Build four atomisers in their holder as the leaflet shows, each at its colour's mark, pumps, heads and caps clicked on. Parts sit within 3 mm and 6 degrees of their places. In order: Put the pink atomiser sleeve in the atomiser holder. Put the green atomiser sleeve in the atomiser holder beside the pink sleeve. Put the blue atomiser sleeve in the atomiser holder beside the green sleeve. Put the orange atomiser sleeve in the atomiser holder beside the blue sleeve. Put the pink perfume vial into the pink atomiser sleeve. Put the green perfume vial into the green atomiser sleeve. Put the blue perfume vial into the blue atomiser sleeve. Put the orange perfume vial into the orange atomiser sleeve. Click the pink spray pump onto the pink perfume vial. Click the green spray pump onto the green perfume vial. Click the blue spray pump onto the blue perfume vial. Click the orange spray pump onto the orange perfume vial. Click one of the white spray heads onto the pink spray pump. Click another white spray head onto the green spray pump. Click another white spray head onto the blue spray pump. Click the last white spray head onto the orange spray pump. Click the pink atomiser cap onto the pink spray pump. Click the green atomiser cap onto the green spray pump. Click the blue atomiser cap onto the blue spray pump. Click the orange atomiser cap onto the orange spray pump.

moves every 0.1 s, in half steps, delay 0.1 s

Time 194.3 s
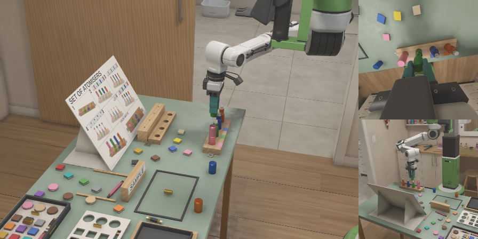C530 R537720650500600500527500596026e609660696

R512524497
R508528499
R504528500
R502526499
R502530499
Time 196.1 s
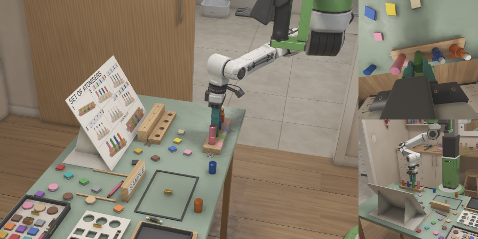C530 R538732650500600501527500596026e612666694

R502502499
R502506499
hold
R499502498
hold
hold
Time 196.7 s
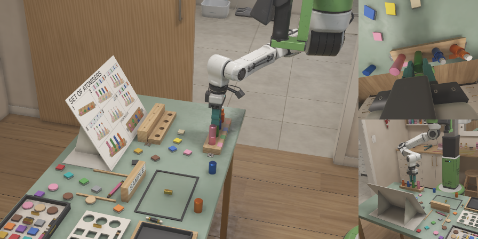C530 R539732650500600500527500596026e612667693

R500500500498500501513
hold
hold
hold
hold
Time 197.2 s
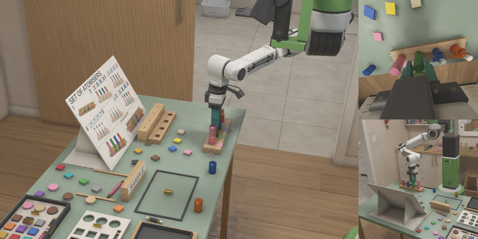C530 R538733649500600500527500596039e612667693

hold
hold
hold
R502482499500500500507e496484506
R501462497
R499444492
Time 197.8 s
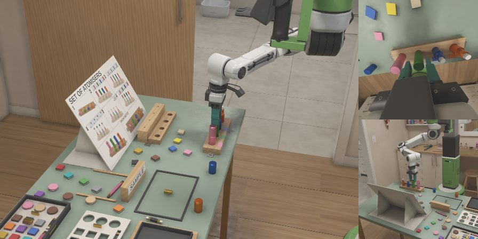C530 R539729649499600500527500596039e612664695

R497436482
R495448457
R494474429
R490506411
R488528401
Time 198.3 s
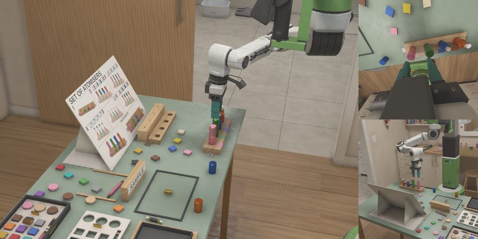C530 R537719635500600500527500596046e600664693

R489540398e418544461
R489544398
R488544401
R489546403
R491544417
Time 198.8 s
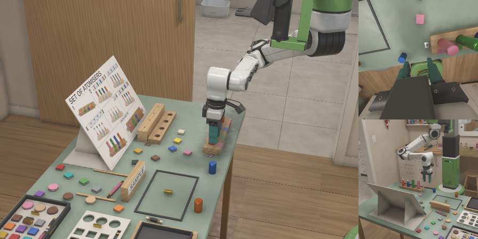C530 R534731608500600500527500596046e580678680

R493540431
R496532456
R499526477
R499512492
R498504496
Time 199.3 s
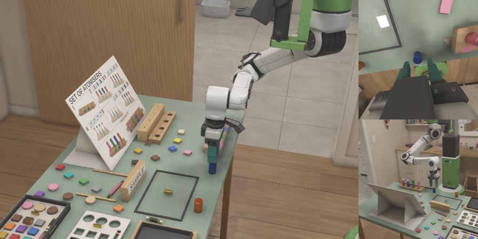C530 R532739597500600500527500596046e574684672

hold
hold
R502510499e498496501
R502522499
R500530500
R500534500
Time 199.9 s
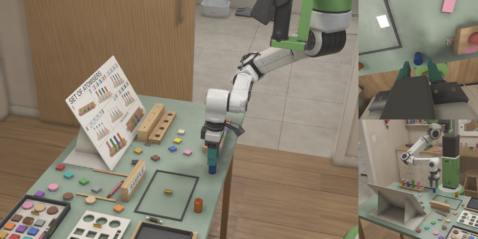C530 R532742597500600500527500596046e574685672

R502530499
R500520500
hold
R500502500
hold
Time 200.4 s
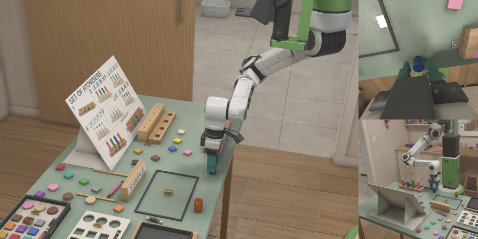C530 R532748597500600500527500596046e575686671

hold
R500498500500500500460
R500498500500500500460
R500500500500500500460
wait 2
R500498500500500500462
hold
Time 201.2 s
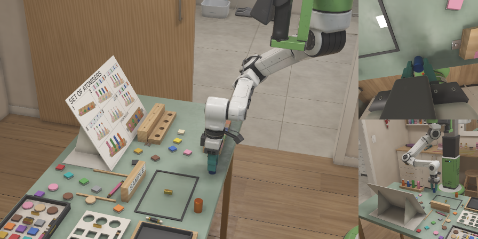C530 R532748597500600500527500596027e575686671

hold
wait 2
R502480499
R500456500
R502428504
R502406510e483466516
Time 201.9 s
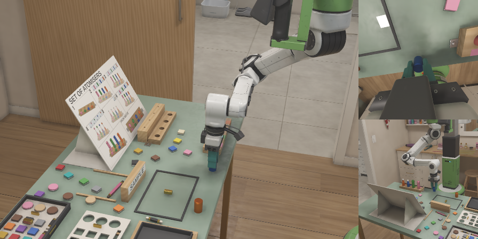C530 R532742597500600500527501596026e574684672

R503404533e487434540
R506418560e506414560
R511442587e544426568
R513464601e575446564
R512480610e593458556
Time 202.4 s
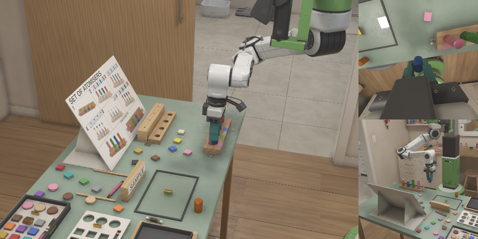C530 R534721612499600500527501596026e582667687

R513488612e597460548
R513492612e594462538
R511490613e591462531
R511490613e586462522
R511492608e579466516
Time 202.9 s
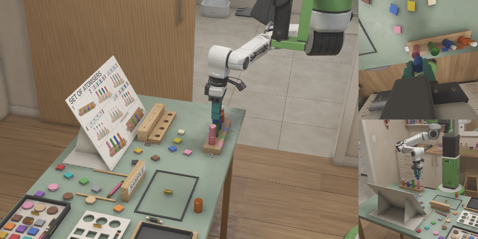C530 R538718642500600499527501596026e607657697

R513498597e569482508
R511504582e556502500
R506508556
R503512532
R501510513
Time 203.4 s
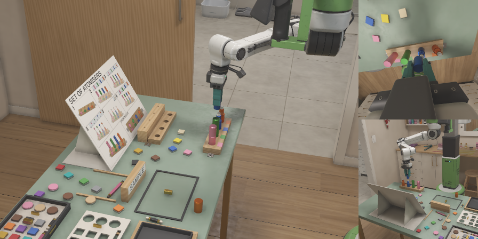C530 R540719664500600499527501596026e620655697

R502504504
hold
hold
R506508498
R513516495
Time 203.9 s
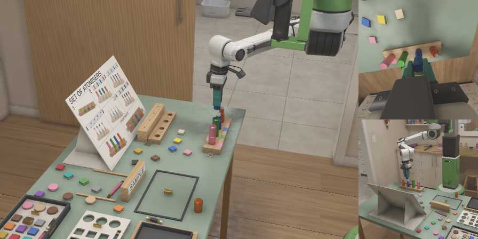C530 R541720665500600500527500596026e620656697

R511524495
R507528497
R504526500
R502526499
R500530500
